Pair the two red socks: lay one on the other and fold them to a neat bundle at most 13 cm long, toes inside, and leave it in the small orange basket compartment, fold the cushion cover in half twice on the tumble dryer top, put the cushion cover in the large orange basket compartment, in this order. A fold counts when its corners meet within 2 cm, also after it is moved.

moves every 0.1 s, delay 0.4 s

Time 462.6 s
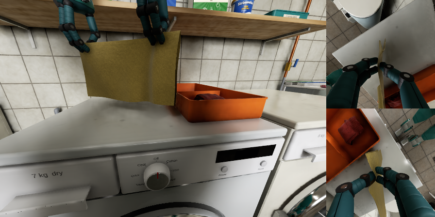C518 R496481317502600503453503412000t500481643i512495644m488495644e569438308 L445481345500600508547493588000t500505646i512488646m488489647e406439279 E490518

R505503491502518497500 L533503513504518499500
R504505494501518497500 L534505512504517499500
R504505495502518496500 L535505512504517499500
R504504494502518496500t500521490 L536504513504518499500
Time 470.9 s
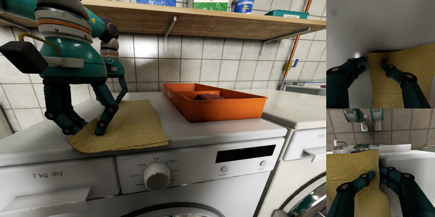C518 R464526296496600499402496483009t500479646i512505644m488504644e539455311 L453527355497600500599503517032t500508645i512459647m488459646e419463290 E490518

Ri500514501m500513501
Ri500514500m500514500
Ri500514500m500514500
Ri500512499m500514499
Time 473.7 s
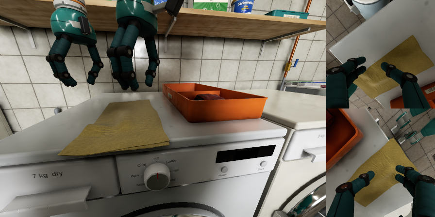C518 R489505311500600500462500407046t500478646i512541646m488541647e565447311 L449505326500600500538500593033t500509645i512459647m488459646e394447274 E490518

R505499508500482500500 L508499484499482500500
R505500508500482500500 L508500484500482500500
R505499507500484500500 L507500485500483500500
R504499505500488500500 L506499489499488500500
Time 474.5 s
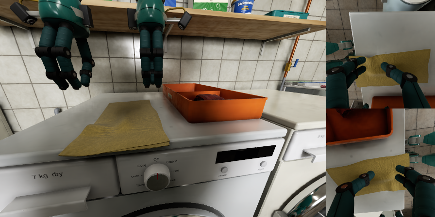C518 R494504318500600500514500401046t500478646i512541646m488541647e569450312 L456504313500600500487500599033t500509645i512459647m488459646e393444272 E490518

hold
R501501499t500486500i500494500m500494500 L501501499t500513500i500512500m500512500
R501506491503500500500t500478500i500502500m500503500e502496499 L505506491503500500500t500529500i500504500m500504500
R502512481507500501500t500471500i500512500m500512500 L510513481506500501500t500529501i500494500m500494500e497499497
R503517471510500502500i500514500m500514500 L514518472509500502500t500534500i500482500m500482500e499497498
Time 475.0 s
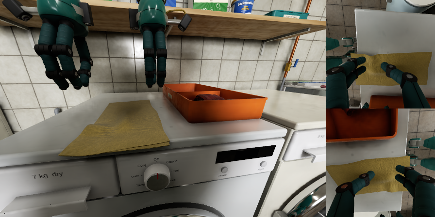C518 R494504318500600500517500401046t500478646i512541646m488541647e569451312 L457504312500600500483500599033t500509645i512459647m488459646e393444271 E490518

R504521466511500502500 L518521467512500502500
R504524464512500502500 L520524464512500502500
R503523465512500502500 L518523466511500502500
R503524473511500502500t500499500 L514525474511500502500
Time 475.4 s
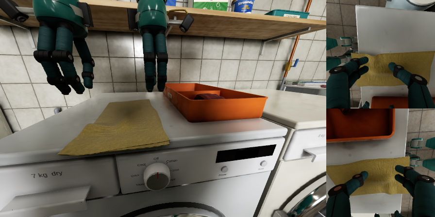C518 R495507313499600507517507402075t500454646i512546647m488546647e571449311 L460508306499600506483493598058t500535646i512460647m488460646e392443271 E490518

R502525483510500501500 L509525483510499502500
R501520492507500501500 L504520492506499501500
R500514497504500501500 L501514498504500501500
R500511499503500500500 L505512498503501500500e516485506
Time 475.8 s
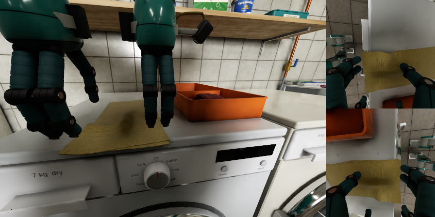C518 R496517298495597525516525405089t500447646i512553647m488552647e567452312 L468517292496597525484475595089t500554646i512448647m488448646e397445276 E490518

R501511500503500500500 L508512497503501500500e535449503
R501511501504500501500 L500510500503500501500e545432495
R500511503504500501500 L494509505503499501500e529459495
R498510505503500500500 L494509509503499500500e510491500
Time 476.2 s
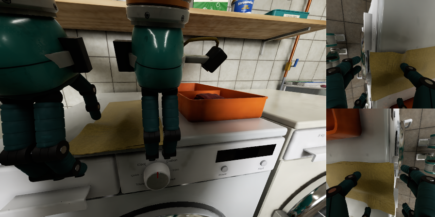C518 R497525295494594534516535408089t500446646i512553647m488552647e563456313 L470526289494594534484465593089t500554646i512447647m488448646e404446280 E490518

R498507509501500500500 L495508512
R498502512 L496502515
R499497512 L498497514
R499495509 L499495511
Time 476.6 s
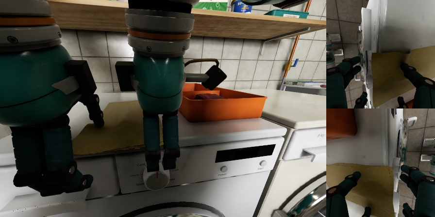C518 R496530296493592539516540410089t500446646i512553647m488552647e561460314 L469531290493592539485460590089t500554646i512447647m488448646e416429280 E490518

R498491506 L499491507
R499487503 L499487504
R500485501 L500486502
R500486501 L500486501e500489492
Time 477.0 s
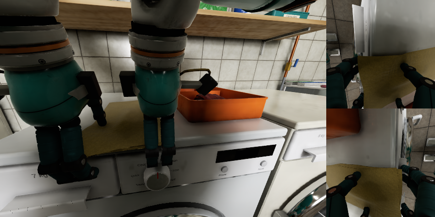C518 R496530300493591540515540410089t500446646i512553647m488552647e564459314 L468531296493592540485460590089t500554646i512447647m488448646e414429279 E490518

R499487503 L500487503e500488492
R499489505 L499489505
R499491505 L499491505
R499493504 L499493504
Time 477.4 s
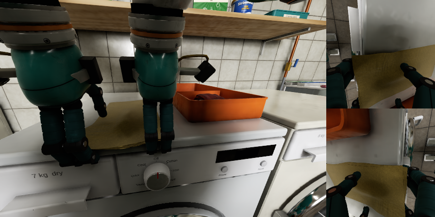C518 R496525302493591540515540410089t500446646i512553647m488552647e565455313 L468525298493592540484460590089t500554646i512447647m488448646e412425275 E490518

R500496502
L500499500
hold
hold
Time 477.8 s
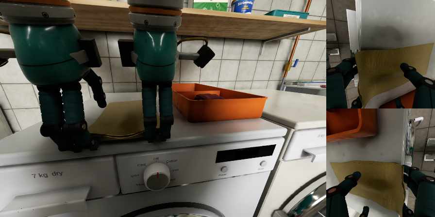C518 R495520303493591540516541410089t500446646i512553647m488553647e566452312 L468521300493592540484460590089t500554646i512447647m488448646e411422273 E490518

hold
Rt500505500i500496500m500496500 Lt500495500i500504500m500505500
R500501499i500495500m500495500 L500501499t500494500i500505500
R500501498i500495500m500495500 L500501498m500506500
R501501497t500502500i500495500m500495500 L501501497i500505500m500506500
R501501497i500495500m500495500 L501501497i500505500m500505500
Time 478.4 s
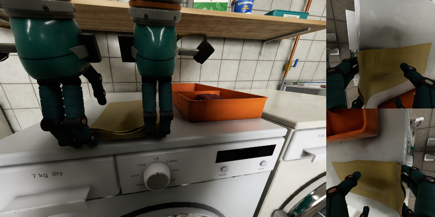C518 R495520304493591540515541410089t500446646i512553647m488553647e566452312 L467520300493592540484460590089t500554646i512447647m488448646e411422273 E490518

R501502498t500502500i500495500m500495500 L500501498i500505500m500505500
R500501498t500503500i500495500m500495500 L500501498t500498499i500505500m500505500
R500501497t500503500i500495500m500495500 L500501497t500497499i500505500m500505500
R500501497t500503500i500495500m500495500 L501501497t500496500i500505500m500505500
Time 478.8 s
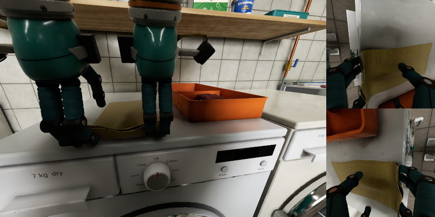C518 R495520303493591540515541410079t500451646i512547646m488547647e566452312 L468521299493592540484460590078t500548646i512453647m488454646e411422273 E490518

R501502497499500500500t500503500i500495500m500495500 L501501497t500496500i500505500m500505500
R501502497t500503500i500495500m500495500 L501502497499500500500t500495500i500505500m500505500
R501501497t500504500i500495500m500495500 L500502497t500495500i500505500m500505500
R500501496t500505500i500495500m500495500 L500501497t500495500i500505500m500505500
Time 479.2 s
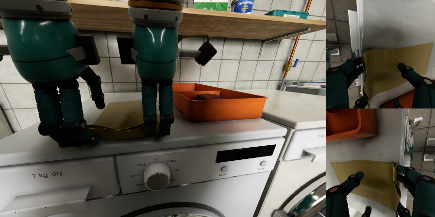C518 R495521302493591540516540410071t500454646i512541646m488541647e565453313 L468521298493592540484460590070t500546645i512459647m488460646e411422273 E490518

R500502496t500505500i500495500m500495500 L500501497t500495500i500505500m500505500
R501502497t500505500i500495500m500495500 L501502497t500495500i500505500m500505500
R501501497t500505500i500495500m500495500 L501502496t500495500i500505500m500505500
R500501497t500505500i500495500m500495500 L501501496t500495500i500505500m500505500
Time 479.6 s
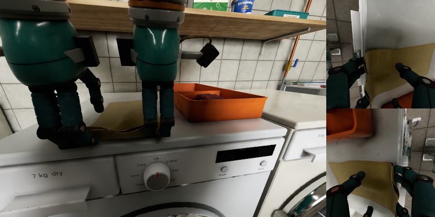C518 R496521300493592539515540410061t500457646i512536647m488536647e565453313 L468522296493592539484461591059t500541645i512464647m488465646e412423274 E490518

R500502496t500505500i500495500m500495500 L501501497t500495500i500505500m500505500
R501502496t500505500i500495500m500495500 L500502497t500495500i500505500m500505500
R501501497499500500500t500506500i500495500m500495500 L500502496t500495500i500505500m500505500
R500501497t500506500i500495500m500495500 L501502496499500500500t500495500i500505500m500505500
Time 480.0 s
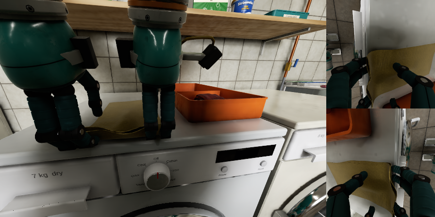C518 R496522299493592539515540410050t500463646i512530647m488531647e564454313 L468522295493592539484460591048t500535645i512469647m488471646e412423274 E490518

R500501497t500506500i500495500m500495500 L501502497t500495500i500505500m500505500
R500502497t500506500i500495500m500495500 L500502497t500495500i500505500m500505500
R501502497t500506500i500495500m500495500 L500501496t500495500i500505500m500505500
R501502496t500506500i500495500m500495500 L501501496t500495500i500505500m500505500e504497500
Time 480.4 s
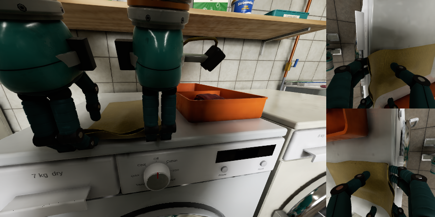C518 R496523297493592538515539409038t500469646i512525647m488525647e564454313 L469523293493592539484461591037t500529645i512475647m488476646e413424275 E490518

R500501496t500506500i500495500m500495500 L501501497t500495500i500505500m500505500
R500501497t500506500i500495500m500495500 L500501497t500495500i500505500m500505500
R500500498t500506500i500495500m500495500 L500501498t500495500i500506500m500505500
R500501499499500499500t500506500i500495500m500495500 Lt500495500i500506500m500505500
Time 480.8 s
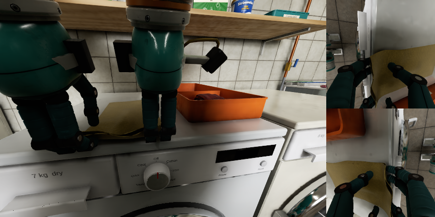C518 R497523296493592538515539409026t500477646i512519647m488519647e563455313 L469524292494592538484461591025t500523645i512481647m488482646e414423275 E490518

R500500500t500506500i500495500m500495500 L500500500499500500500t500495500i500506500m500505500
R500497503499500500500t500506500i500495500m500495500 L500497503t500495500i500506500m500505500
R499493507498500500500t500506500i500495500m500494500 L499493508498500499500t500495500i500506500m500505500
R498487513497500500500t500506500i500495500m500494500 L498488513497500499500t500495500i500506500m500505500
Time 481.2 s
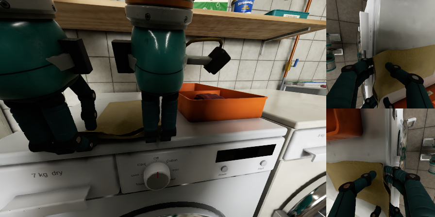C518 R497524295493592538516539409013t500484646i512514647m488514647e562455313 L469524291493592538485461591014t500517645i512487647m488487647e414423275 E490518

R497483519495500499500t500506500i500495500m500494500e512486496 L497483518496500499500t500495500i500506500m500505500
R497480522493500499500t500507499i500494499m500493499 L497479522493500499500t500495500i500506499m500505500
R496478523492500499500t500503499i500492499m500492499 L496477524492500499500t500494500m500506500
R497479522491500498500t500510496i500493497m500491496 L496478523492500498500t500494497i500507497m500505497
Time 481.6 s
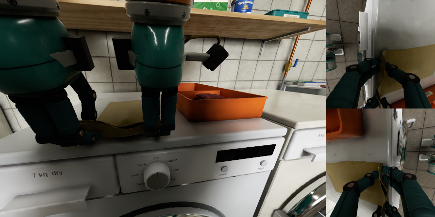C518 R496522297494593536516536408002t500490646i512509647m488509647e565453313 L469522293494593536484464592002t500512645i512493647m488493647e411422273 E490518

R497481520491500498500t500521490i500484493m500483492 L497481520492500498500t500482491i500516493m500514493
R497485515494500499500t500531482i500477488m500476487 L497486515493500499500t500472483i500524487m500522487
R498491509496500500500t500533479i500474486m500473485 L499491509496501499500t500470481i500526485m500525486e501499499
R500496504i500475486 L500496504
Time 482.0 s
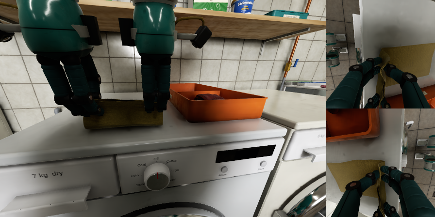C518 R495513306495597526516526405001t500489648i512507648m488508649e570448311 L467513302495596526483473595000t500510647i512495648m488495648e406420268 E490518

L500498501500500500500
hold
hold
hold
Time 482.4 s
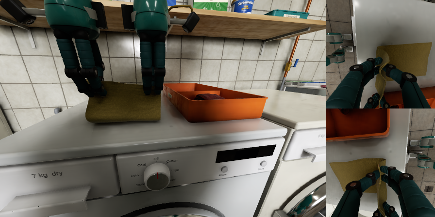C518 R494507312496599517517517403000t500492647i512506648m488507648e571447311 L466508308498598518483482597000t500509646i512496648m488496647e405420268 E490518

R501500500
R501500501 L498501500
R499499505500500499500 L497500503
R497497510 L495498508499500501500
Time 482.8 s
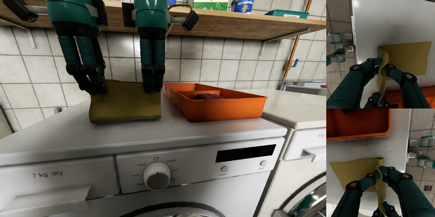C518 R494507312496598517517517403000t500492647i512504647m488507648e571447311 L467507308498598518483482597000t500509646i512496648m488496647e405420268 E490518

R495493518499501499500 L492495514
R493490526 L490492519499499500500
R492489530499500500500 L489491522498499500500
R491489532498500500500 L488492524498500500500
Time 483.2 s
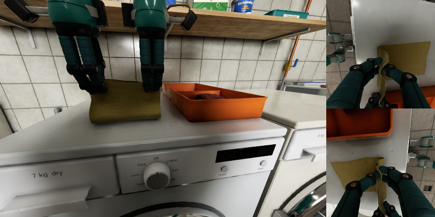C518 R493506314497599517517517403000t500492647i512504647m488507648e570447311 L466507310497598517484483597000t500509646i512496648m488496647e405420268 E490518

R491493533e484498501 L487496526
R490498534e484500501 L487500528
R491504534e483505502 L487505529
R492510534e483507502 L486510529
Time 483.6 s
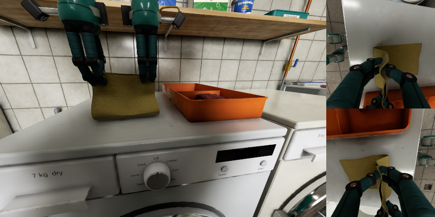C518 R488501326497599514517514402000t500492647i512504647m488507648e565447312 L462503319498599515483485598000t500509646i512496648m488496647e404422269 E490518

R492515532 L487515528
R493519530500501499500 L488519526
R495522528 L489520524
R497525525 L491522521
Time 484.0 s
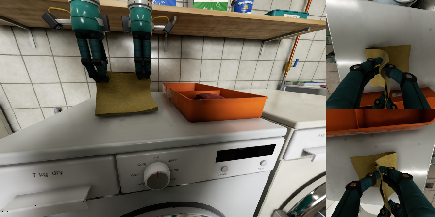C518 R483502340497599513517514402000t500492647i512504647m488507648e558448312 L457504332498599514484486598000t500509646i512496648m488496647e405426273 E490518

R499526522 L492524518500499501500e508513511
R500525519 L494524515
R501523515 L495521512
R502522511 L495520508
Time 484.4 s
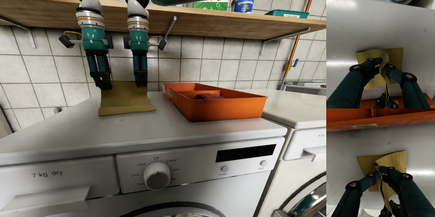C518 R480511351497599512517513402000t500492647i512504647m488507648e550455313 L454512342498599514484486598000t500509646i512496648m488496647e408433278 E490518

R502518508 L495516505
R503518505 L496514502
R503513504 L496512500i500525486
R503507503 L496509500
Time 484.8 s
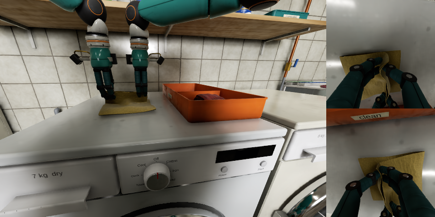C518 R479520357497599513517513402000t500492646i512504647m488507648e546460313 L453521348498599514483486598000t500509646i512496648m488496647e411439282 E490518

R504505502 Lm500523487
hold
hold
hold
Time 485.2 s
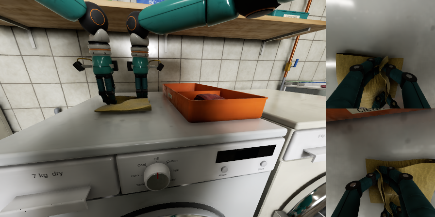C518 R478524358497599513517513402000t500492646i512504647m488508648e545463313 L453525349498599514483486598000t500509646i512496648m488497647e412441283 E490518

hold
Lt500490494i500503497m500501497
Lt500515500i500497498m500499498
Lt500516501
Lt500519502m500500498
Rt500531481m500474486 Lt500520501
Lt500519500
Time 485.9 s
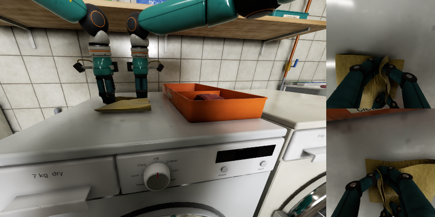C518 R478524358497599513517513402000t500492646i512504647m488507648e545463313 L452525349498599514483485598000t500510646i512496647m488495647e412442283 E490518

Lt500518499
hold
hold
hold
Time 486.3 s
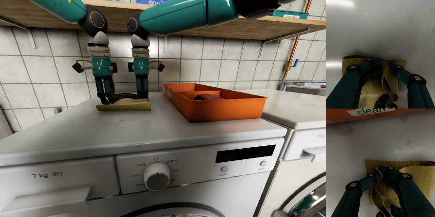C518 R479524359497599513517514402000t500492646i512504647m488506648e546463313 L452525349497599514483486598021t500532647i512494646m488496644e411442283 E490518

hold
Rt500515491i500498497m500495497
Rt500487499i500502499m500502499
Rt500485501
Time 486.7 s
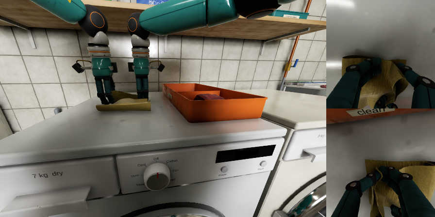C518 R479524359497599513517514402000t500492646i512504647m488506648e546463313 L452526349497599514483486598035t500546646i512494646m488495644e411442283 E490518

Rt500483501
Rt500480502
Rt500481500
Rt500481499
Rt500485498
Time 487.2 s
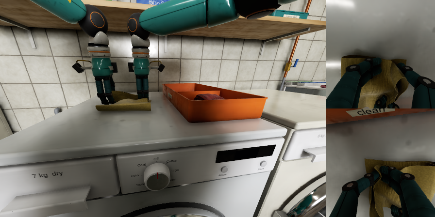C518 R480525359498599513517514402007t500482646i512506646m488507647e546463313 L452526348497599514483486598035t500547646i512494646m488495644e411442283 E490518

hold
hold
Rt500498500
hold
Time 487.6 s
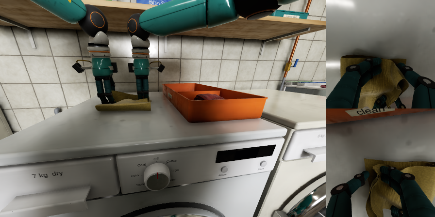C518 R479525359498599513517514402029t500460646i512506646m488507647e546463313 L452525349497599514483486598035t500547646i512494646m488495644e411442283 E490518

R500499500 L500499500
R500495500 L500495500
R500490500 L500490500
R500483500 L500483499
R500478499 L500478499
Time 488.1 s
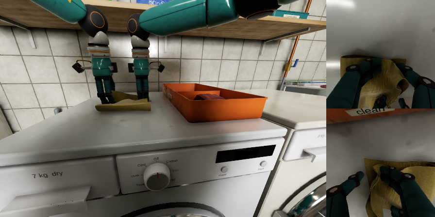C518 R479525359498599513517514402037t500453646i512506646m488507647e546463313 L452525348497599514483486598035t500547646i512494646m488495644e411442283 E490518

R502478494 L501478495499500499500
R505481488499500500500e511486500 L502482490498500499500
R509487478497500500500e517487501 L504487482497500500500
R511491469496500499500 L505491475496500500500
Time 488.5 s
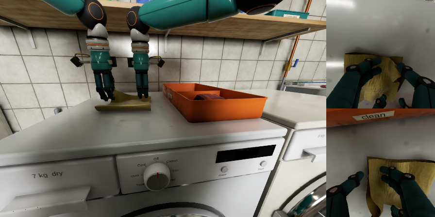C518 R479518359498599514517514402037t500453646i512506646m488508647e546460313 L452518348497599514483486597035t500547646i512494646m488495644e411438282 E490518

R513494465496500499500 L506494472496500499500
R512495466496500499500 L505495473496500499500
R510496473496500499500 L504496478
R507498482 L503497486498500500500
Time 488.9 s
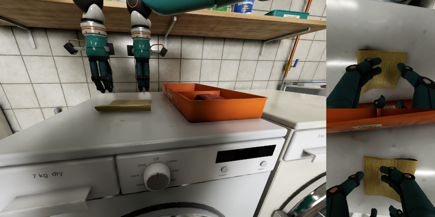C518 R483512349498599510517511402037t500453646i512506646m488508647e553455313 L453512341498599510483490598035t500547646i512494646m488495644e408434278 E490518

R503499491 L501499493498500500500
R501499497499500500500 L500500498
hold
hold
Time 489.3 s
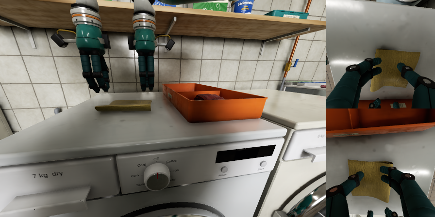C518 R487510337499600506517506402037t500453646i512506646m488508647e560454313 L455510331499600506483494598035t500547646i512494646m488495644e405431275 E490518

Lt500489500i500489501m500489503
Lt500479501m500487502
Li500482504m500481505
Lt500482500i500481504m500481504
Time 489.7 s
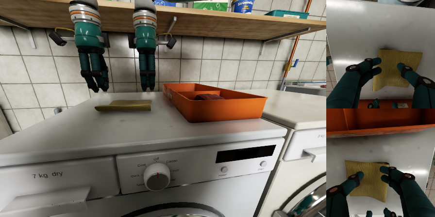C518 R488510336499600505517505402037t500453646i512506646m488508647e561453313 L455510331499600505483495598035t500547646i512494646m488495644e405431275 E490518

Lt500482499i500481503m500481503
Li500484501m500483501
Li500485499m500484500
Lt500497499i500486498m500485498
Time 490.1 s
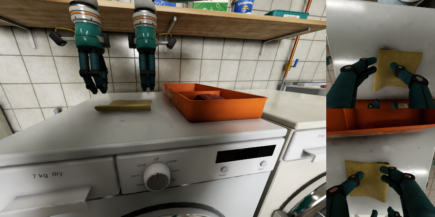C518 R488510336499600505517505402037t500453646i512506646m488508647e561453313 L455510331499600505483495598032t500526647i512477649m488478649e405431275 E490518

Li500486498m500486498
Li500486497m500486497
hold
hold
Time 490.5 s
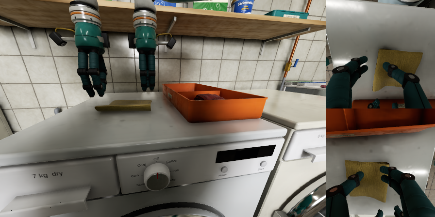C518 R488510336499600505517505402037t500453646i512506646m488508647e561453313 L455510331499600505483495598038t500513646i512458649m488458650e405431275 E490518

Rt500510500i500511501m500510500
Rt500521501i500510500
Rt500518502i500517504m500517504
Rt500517501i500519504m500519504
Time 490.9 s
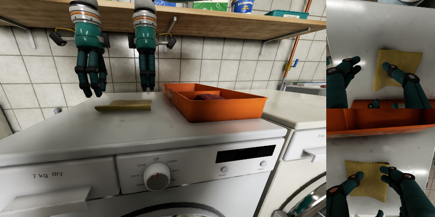C518 R488510336499600505517505402037t500453646i512506646m488508647e561453313 L455510331499600505483495598050t500513645i512445647m488445647e405431275 E490518

Rt500518499i500519503m500519502
Rt500515498i500516500m500515500
Ri500515499m500514499
Ri500515498m500515498
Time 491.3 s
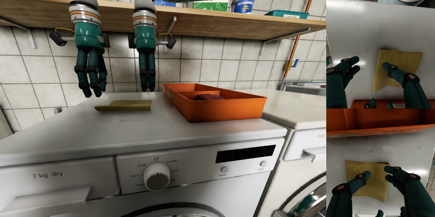C518 R488510336499600505517505402034t500472647i512522649m488524650e561453313 L455510331499600505483495598051t500513645i512444647m488444647e405431275 E490518

Ri500515498m500515498
Rt500501500i500515497m500514497
Ri500510498
hold
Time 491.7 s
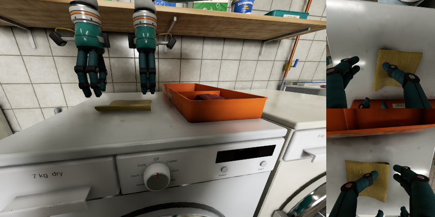C518 R488510336499600505517505402038t500487645i512541649m488542649e561453313 L455510331499600505483495598051t500513645i512444647m488444647e405431275 E490518

R499501500 L500501500
R498505501499501500500m500501500 L500504502499501500500
R497510502498503500500 L500509506498503500500
R495517502497505500500 L500517511497505499500e508511510
